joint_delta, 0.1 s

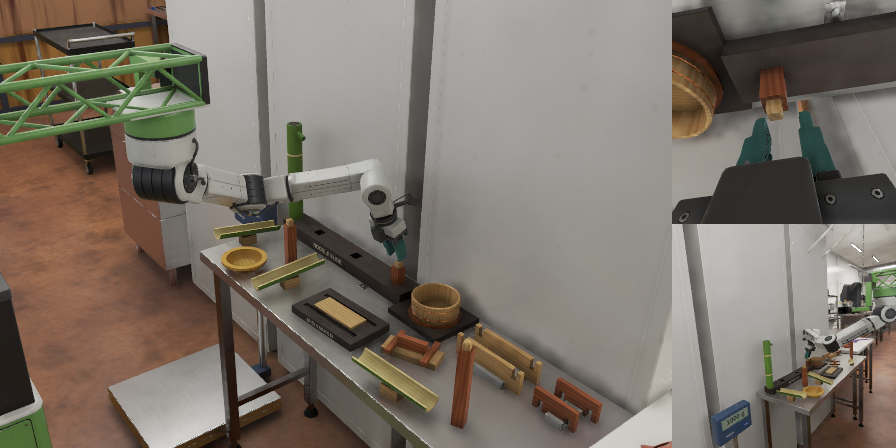R joints -37 60 73 82 -44 -84 142, 939 -53 129, 37 0 -93, -3 100 -1, 31. Torso joints 507. Camera -197 -1295 1048, 54 72 -45, 80 -60 1

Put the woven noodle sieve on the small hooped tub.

R427483507584504455443500
